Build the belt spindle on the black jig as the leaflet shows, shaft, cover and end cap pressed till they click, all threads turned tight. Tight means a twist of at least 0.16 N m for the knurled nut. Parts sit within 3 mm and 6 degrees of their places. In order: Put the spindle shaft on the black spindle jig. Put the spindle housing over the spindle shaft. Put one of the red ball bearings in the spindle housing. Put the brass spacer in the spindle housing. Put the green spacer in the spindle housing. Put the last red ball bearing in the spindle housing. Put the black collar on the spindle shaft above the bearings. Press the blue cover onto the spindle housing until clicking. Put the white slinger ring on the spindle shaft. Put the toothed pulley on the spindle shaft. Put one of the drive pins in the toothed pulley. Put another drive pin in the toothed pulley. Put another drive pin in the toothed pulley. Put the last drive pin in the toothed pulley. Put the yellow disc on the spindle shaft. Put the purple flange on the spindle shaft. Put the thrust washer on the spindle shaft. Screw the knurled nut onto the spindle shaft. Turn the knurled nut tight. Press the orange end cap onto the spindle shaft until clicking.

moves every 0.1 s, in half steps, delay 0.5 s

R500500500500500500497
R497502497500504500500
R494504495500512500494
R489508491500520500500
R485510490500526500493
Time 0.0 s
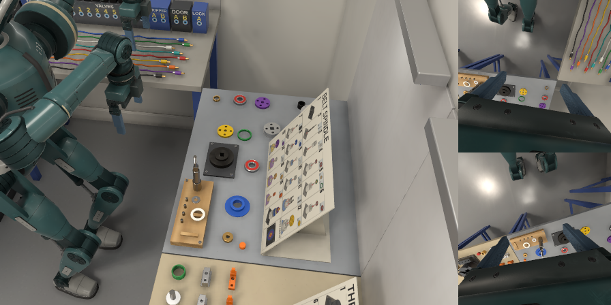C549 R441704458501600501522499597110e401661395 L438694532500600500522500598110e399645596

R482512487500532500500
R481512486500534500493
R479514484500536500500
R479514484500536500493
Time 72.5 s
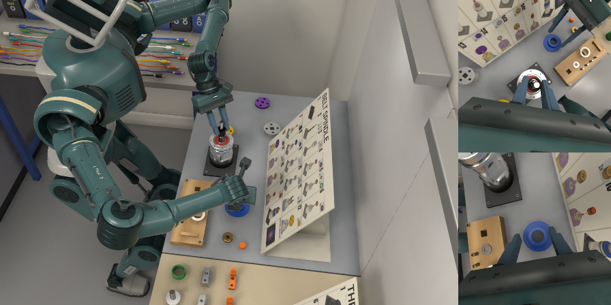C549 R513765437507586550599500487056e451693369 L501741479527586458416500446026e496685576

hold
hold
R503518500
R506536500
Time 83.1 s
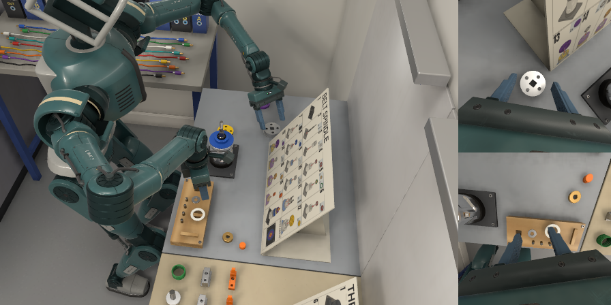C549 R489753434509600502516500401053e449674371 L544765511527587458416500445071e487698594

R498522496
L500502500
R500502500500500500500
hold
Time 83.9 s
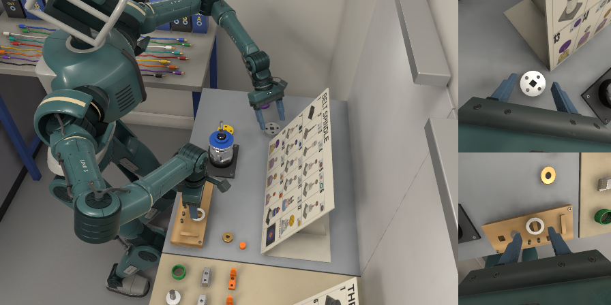C549 R484760424500600500488500401053e443681366 L544765511527587458416500445071e487698594

R503530497e503526497
R500516500e500524497
hold
hold
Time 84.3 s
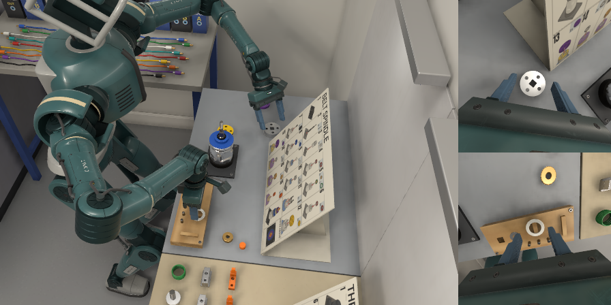C549 R485763423500600500487500401053e443682366 L544765511527587458416500445071e487698594

hold
R500500500500500500476
hold
hold
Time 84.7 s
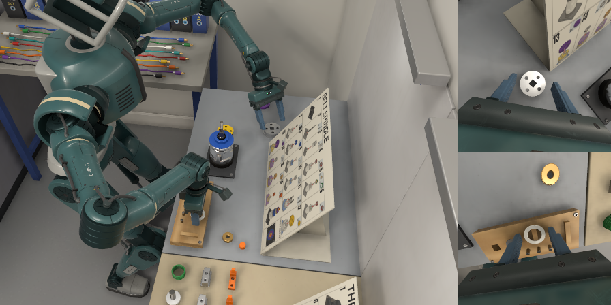C549 R485768423500600500487500401053e444686366 L544765511527587458416500445071e487698594

hold
hold
hold
hold
hold
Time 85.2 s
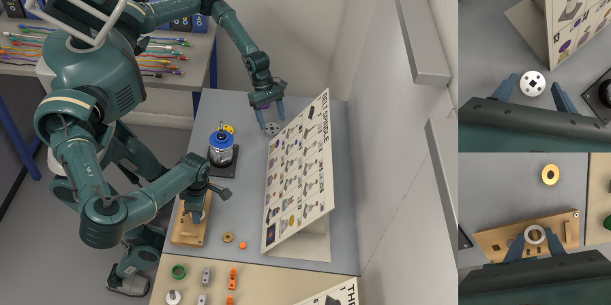C549 R485768423500600500487500401041e444686366 L544765511527587458416500445071e487698594

R502482504
R504464514500496500500
R510454538500490500500
R514452560500484500500
R519446575500482500500
R521442579500480500500e560462550
R523436581500478500500e558458556
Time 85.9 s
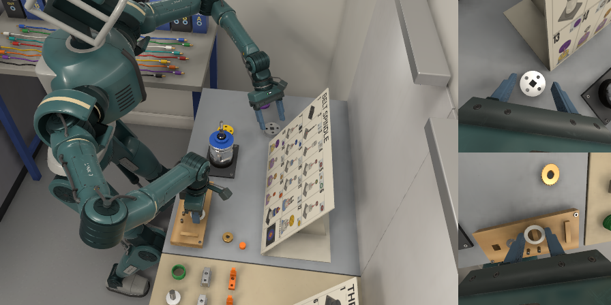C549 R486767423500600500487500401040e444686366 L544765511527587458416500445071e487698594

R521432579500478500500e551458557
R521428577500478500500e545460558
R521428574502480501500e538462557
R522430575502480501500
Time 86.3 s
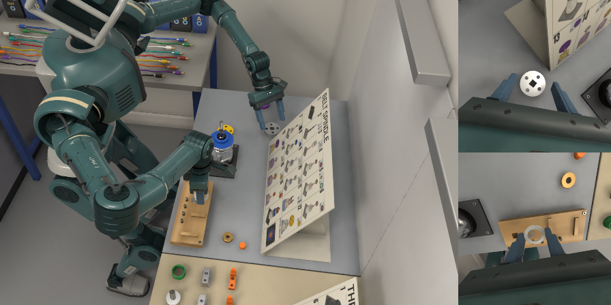C549 R488756435500600500498500400040e453681371 L544765511527587458416500445071e487698594

R524434576500478500500
R526446583500478500500
R527462585501478498500
R523486571501482498500
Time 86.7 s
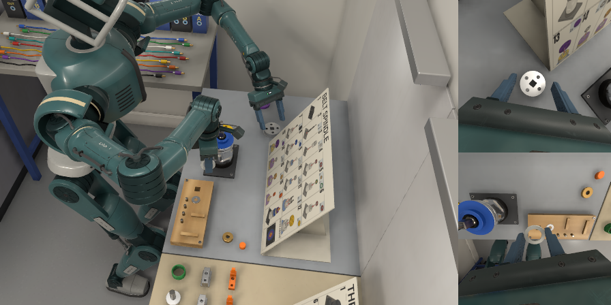C549 R493741452500600499514499401040e464672384 L544765511527587458416500445071e487698594

R516506551500488500500
R509522526
R503530508
R500538500501500498500
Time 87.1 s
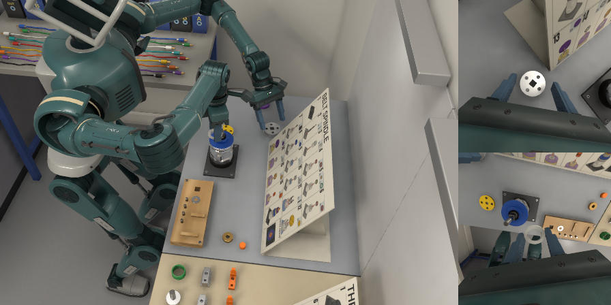C549 R497728469499600500529500404040e472665398 L544765511527587458416500445071e487698594

R500542500
R500544500
R500544500
R500538500e504512501
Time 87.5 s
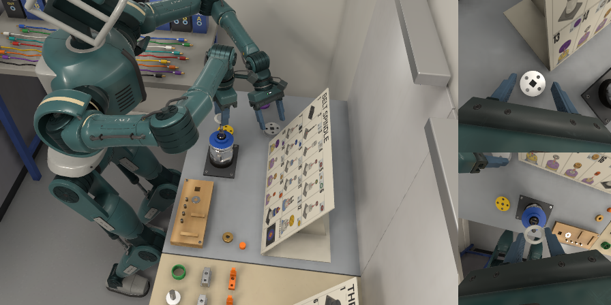C549 R501727481499600499539500408040e478666409 L544765511527587458416500445071e487698594

R500532500e503508503
R500518500
hold
hold
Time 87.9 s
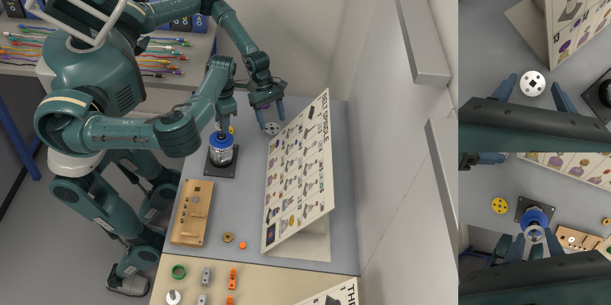C549 R501736481500600500539500408040e479670409 L544765511527587458416500445071e487698594

hold
R500500500
hold
hold
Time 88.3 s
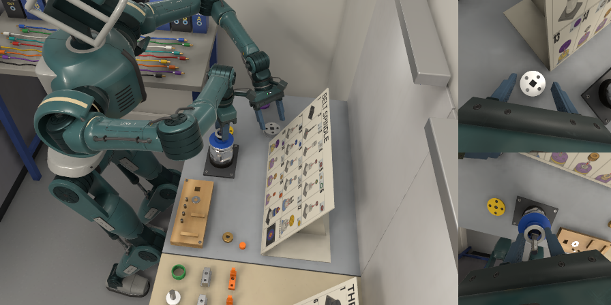C549 R501743481500600500539500408040e480672410 L544765511527587458416500445071e487698594

R500508500
R499514502
R499518502
R500516500
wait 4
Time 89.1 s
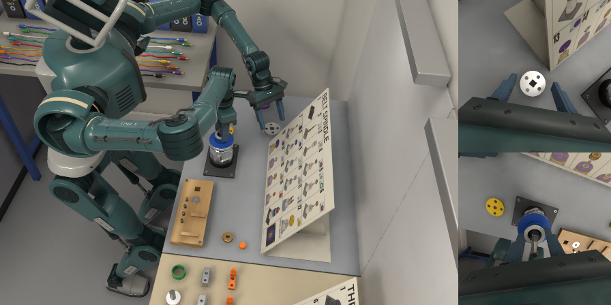C549 R501744481500600500538500408040e480673410 L544765511527587458416500445071e487698594

hold
L501520498
L501538498
L502542501
L502532501
L500518500
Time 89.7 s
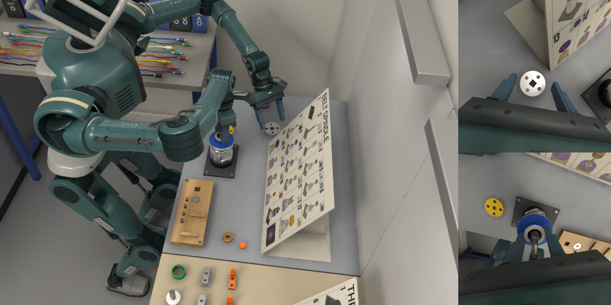C549 R501746481500600500539500408040e481674410 L544765511527587458416500445071e487698594

hold
hold
R500504500500500500511 L500500500500500500475
hold
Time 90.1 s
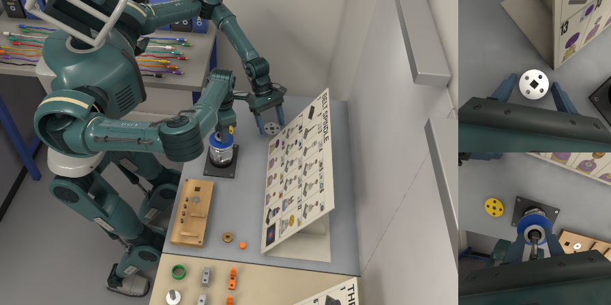C549 R501746481500600500539500408040e481674410 L544772511527587458416500445071e488701593

hold
hold
hold
hold
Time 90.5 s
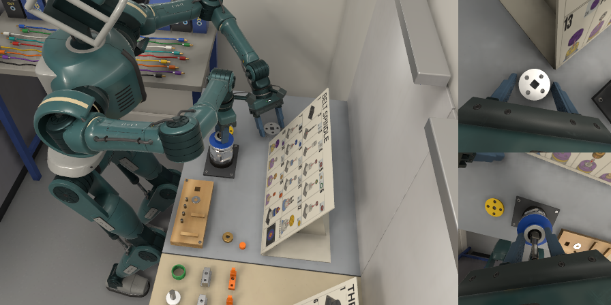C549 R501746481500600500539500408042e481674410 L544773511527587458416500445071e488702592

R498484493500496500500 L498484499
R493470483500492500500 L493466496500502500500e499480504
R482474463500484500500 L475450489500504500500e494468513
R472488447500474500497 L453444481500506500500
R466498433500468500500 L440438474500506500500
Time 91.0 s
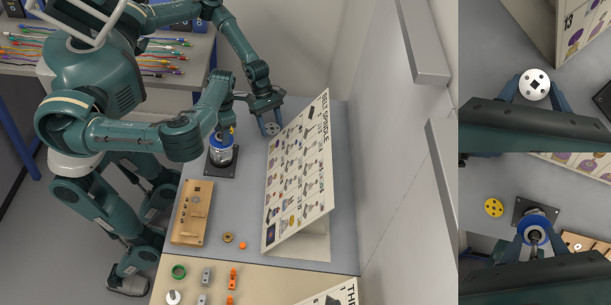C549 R501747481500600500539500408051e481674410 L544773511527587458416500445057e488702592

R465502427500466500494 L437432472500508500500
R465508427499464502500 L434432472500508500500
R465512427499464502491 L434432469499508502500
R467520429500464503500e452512434 L433432468499508502500
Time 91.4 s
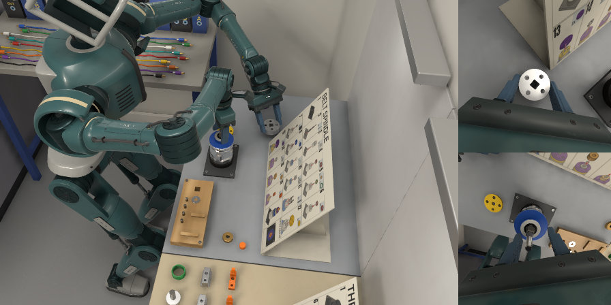C549 R499742477500600500544500410051e478672406 L542767510527587458415500447057e487698593

R468528430502464501490 L434432466500508500500
R470534431500464500500 L435432465500508500500
R468536430499464502494 L434434463500508500500
R468532430499464502500 L435434462500508500500
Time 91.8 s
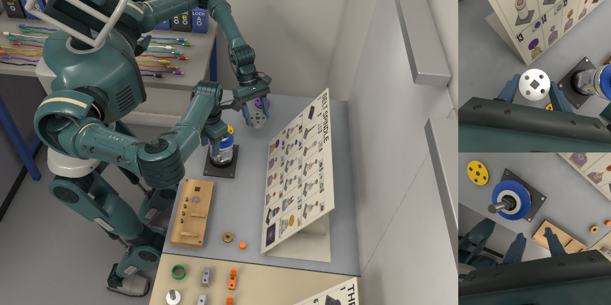C549 R492743462501600500565500424042e470673391 L529754505525587457413501451057e485692596

R467528429500466500500 L439436463499508502500e508458475
R467526429500466500500 L445444465499508502500
R467524429500466500500 L453458472500506500500
R470520434500468500500 L470488482500504500500
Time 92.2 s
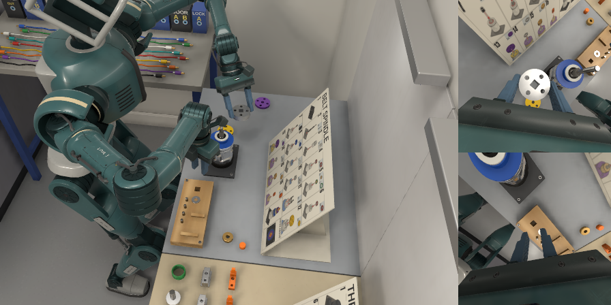C549 R485748447500600501583500444024e459678377 L514739498522586455410500456057e485686596

R475518446500472500500 L490514494
R486524467499482502500e464510487 L498516499
R493528486e493502496
R500518497
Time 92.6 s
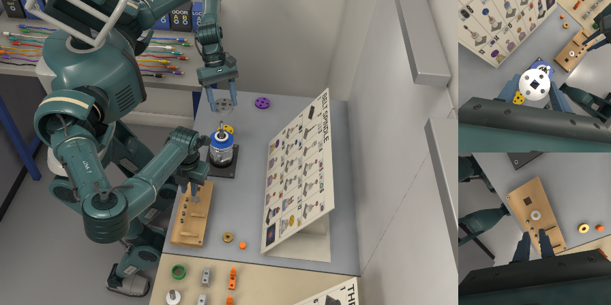C549 R479755431500600500595500468019e444684366 L501726490519586454408500461057e487678591

hold
R500500500
hold
hold
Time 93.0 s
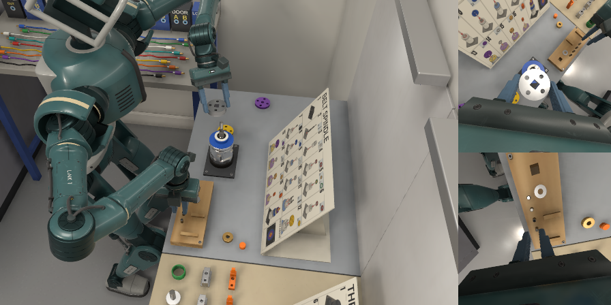C549 R473760419500600500599500487019e430688360 L497726488519586453407500463057e488677589

hold
L505500488
L510502477
L513502466
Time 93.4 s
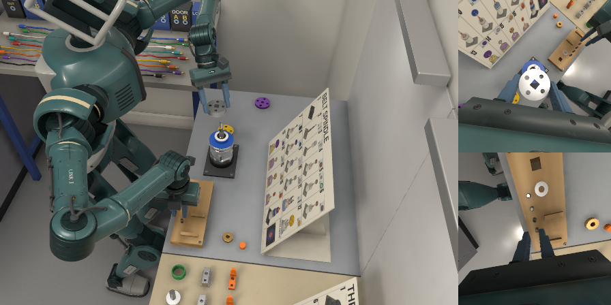C549 R473762419500600500599500487019e430688360 L497726488519586453407500463057e488676589

L515500465
L512500471
L509502481
L504506490
L501512496
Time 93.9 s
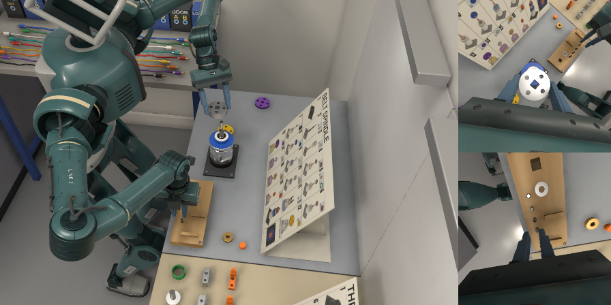C549 R473762419500600500599500487019e430688360 L498726485519587453407500463057e490676586

L500516500
L500516500
L500522500
L499528502
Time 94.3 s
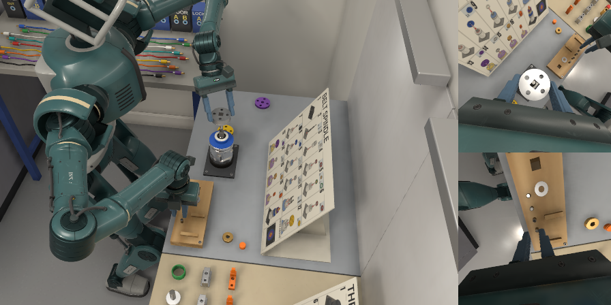C549 R473762419500600500599500487019e430688360 L501726479519587454407500463057e493676580

L499532502
L500530500
L498526499
L500522500
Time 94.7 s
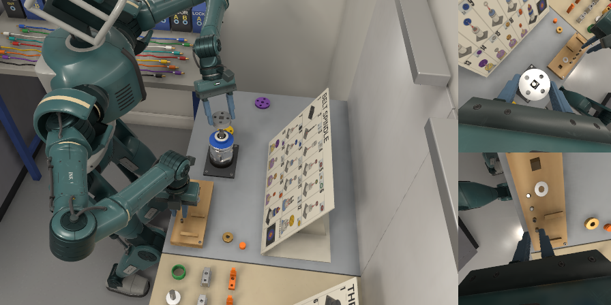C549 R473762419500600500599500487019e430688360 L501729479519586453407500463057e494678579

L500518500
L500520500e500502497
L499522502e500504497
L499522502
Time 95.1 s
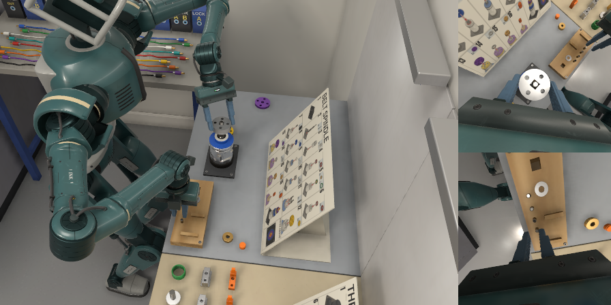C549 R473762419500600500599500487019e430688360 L501736479519586453407500463057e494681579

L499514502
hold
hold
R504518495
